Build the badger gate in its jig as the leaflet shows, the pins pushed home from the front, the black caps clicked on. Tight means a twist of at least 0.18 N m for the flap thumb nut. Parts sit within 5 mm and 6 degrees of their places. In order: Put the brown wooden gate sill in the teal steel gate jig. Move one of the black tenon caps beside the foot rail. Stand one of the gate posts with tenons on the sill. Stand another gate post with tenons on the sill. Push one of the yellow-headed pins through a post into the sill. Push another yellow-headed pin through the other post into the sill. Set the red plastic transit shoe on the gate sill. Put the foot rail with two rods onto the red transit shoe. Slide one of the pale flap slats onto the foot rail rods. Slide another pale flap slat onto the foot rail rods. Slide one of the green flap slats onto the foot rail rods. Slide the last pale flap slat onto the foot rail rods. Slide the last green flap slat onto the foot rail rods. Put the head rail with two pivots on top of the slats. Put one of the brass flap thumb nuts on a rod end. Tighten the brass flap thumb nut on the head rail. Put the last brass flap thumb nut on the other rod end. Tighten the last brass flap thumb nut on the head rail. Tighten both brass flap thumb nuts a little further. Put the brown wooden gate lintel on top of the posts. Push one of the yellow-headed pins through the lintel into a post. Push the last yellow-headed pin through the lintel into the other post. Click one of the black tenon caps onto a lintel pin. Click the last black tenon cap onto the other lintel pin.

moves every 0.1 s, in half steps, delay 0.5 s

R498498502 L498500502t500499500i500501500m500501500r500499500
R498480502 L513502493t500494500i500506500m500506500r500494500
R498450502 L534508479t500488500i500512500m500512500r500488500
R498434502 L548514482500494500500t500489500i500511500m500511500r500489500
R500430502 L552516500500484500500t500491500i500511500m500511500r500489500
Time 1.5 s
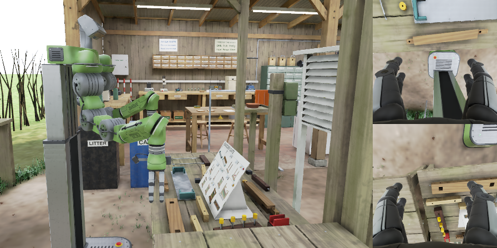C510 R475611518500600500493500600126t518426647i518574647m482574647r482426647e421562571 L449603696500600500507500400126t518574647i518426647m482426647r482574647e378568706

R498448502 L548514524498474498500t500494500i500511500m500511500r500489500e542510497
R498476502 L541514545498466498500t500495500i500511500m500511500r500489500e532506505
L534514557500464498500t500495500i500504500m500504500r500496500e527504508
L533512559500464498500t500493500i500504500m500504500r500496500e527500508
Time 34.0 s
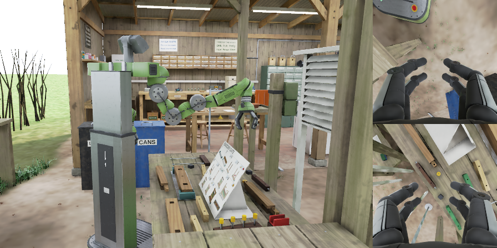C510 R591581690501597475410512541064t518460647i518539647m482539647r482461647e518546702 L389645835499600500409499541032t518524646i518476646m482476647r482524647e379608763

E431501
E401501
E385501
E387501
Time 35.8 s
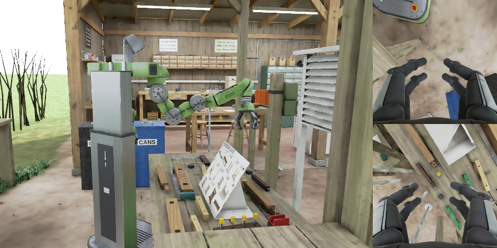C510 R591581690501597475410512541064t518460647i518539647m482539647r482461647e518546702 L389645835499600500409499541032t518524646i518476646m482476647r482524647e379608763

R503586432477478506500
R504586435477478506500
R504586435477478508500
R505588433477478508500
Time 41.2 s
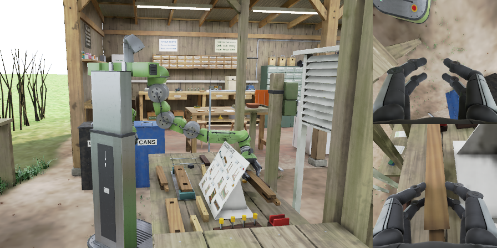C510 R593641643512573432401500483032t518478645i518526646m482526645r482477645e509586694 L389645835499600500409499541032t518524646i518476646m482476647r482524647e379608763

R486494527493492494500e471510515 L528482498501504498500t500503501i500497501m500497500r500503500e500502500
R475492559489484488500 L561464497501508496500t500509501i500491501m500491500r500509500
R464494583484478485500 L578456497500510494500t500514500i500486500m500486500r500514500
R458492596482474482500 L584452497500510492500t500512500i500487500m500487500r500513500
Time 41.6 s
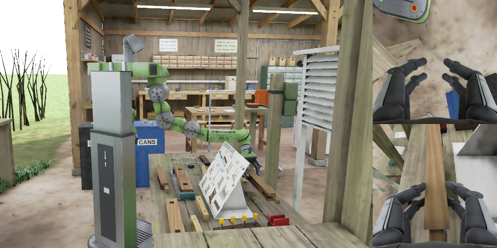C510 R593640643511572432401500483032t518478645i518526646m482526645r482477645e509586694 L389645835499600500409499541032t518524646i518476646m482476647r482524647e379608763

R451492600483472481500 L588448496500510492500
R449492600483472481500 L589446494500512492500t500503500
R447494599483472481500 L587444494500512492500
R449494598481472480500 L588446492500512492500
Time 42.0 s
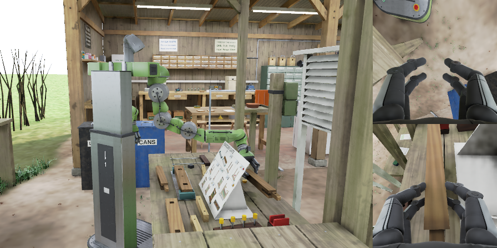C510 R591640649518569430403503477032t518478645i518526646m482526645r482477645e502589697 L396641834500600501410500544039t518528647i518473647m482473647r482527647e379607764

R447494597481470480500 L588444492503512490500
R446494595483470481500 L586444491503510490500
R444496594483470481500 L586444491500510492500
R446494595483470481500 L586444491500512492500
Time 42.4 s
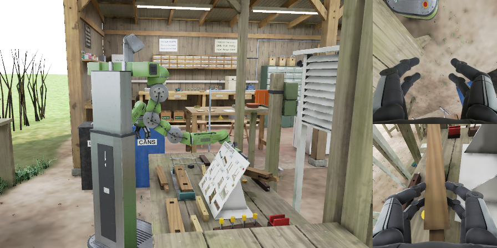C510 R582638671542557429411512457032t518478645i518526646m482526645r482477645e480597703 L415630833505600501414504551063t518540647i518461647m482460647r482539647e383598768

R446494595483470481500t500543472m500440451r500557455 L588444492500512492500
R447494593483470481500 L587444494500512494500
R445492592483470481500 L585442493500512494500
R443488590484470483500e494516477 L585442493498512493500e547444524
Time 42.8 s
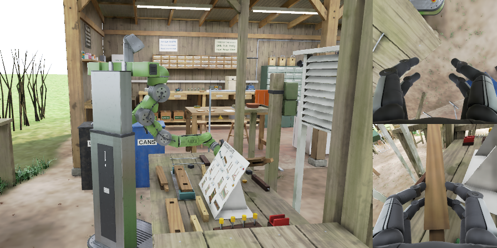C510 R572637693564541435425517436032t518478645i518526646m482526645r482477645e462600701 L435618831510599501419508558064t518540647i518460647m482460647r482540647e389589773

R444484588486468484500e498514479 L584440491498510493500e550444522
R442482587486466484500e503504482 L582436488500510494500
R440480585484468483500 L580436488500512492500
R442478585485468481500 L580436488500512492500
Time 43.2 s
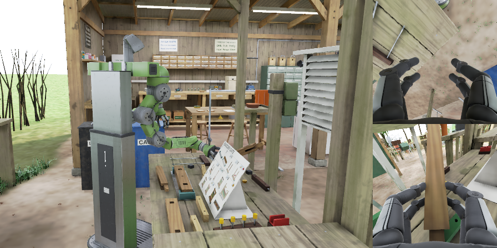C510 R561635714582524448443517419032t518478645i518526646m482525645r482477645e455602696 L455607829514599500425511565064t518540647i518460647m482460647r482540647e399579779

R442478585486466484500 L580436488500512494500
R442478585486466484500 L580436488500512494500
R442478585486466484500 L578436489500510492500
R442476585486466484500 L580436490500510492500
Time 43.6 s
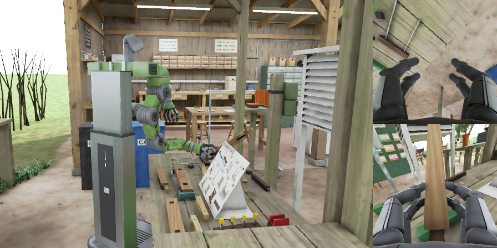C510 R549631735594509467466513407032t518478645i518526646m482525645r482477645e454603691 L474594827517598497431514571064t518540647i518460647m482460647r482540647e411567784

R440476585488466484500 L584440491500510494500
R441476583488466484500 L585448495502510494500
R442476585487466482500 L583458501502510494500
R444476586487466482500 L573470506500508494500
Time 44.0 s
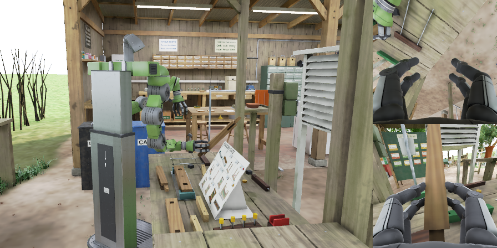C510 R537626754600496491491505401032t518478645i518526646m482525645r482477645e456604689 L492580824521598494439517577064t518540647i518460647m482460647r482540647e424556788

R442476587486466484500 L542482506
R443476584488468484500
R450476573490472485500
R461482557493476490500
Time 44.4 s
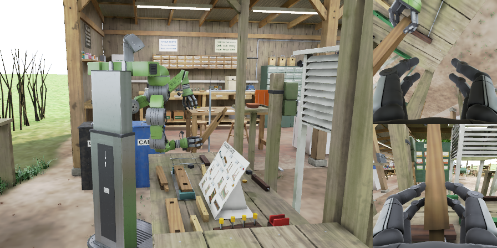C510 R524621774598486517517495402032t518478645i518526646m482526645r482477645e458604690 L511568821523597492445520581064t518540647i518460647m482460647r482540647e438544792

R478488533495486495500
L498500499
R498498499
R498498499502500499500
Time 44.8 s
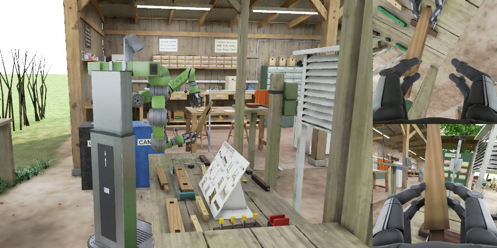C510 R513616793588478542539482409032t518478645i518526646m482525645r482477645e459605694 L522564822525596491449521583064t518540647i518460647m482460647r482540647e446538794

R498498499503500497500
hold
R498498499502500499500
hold
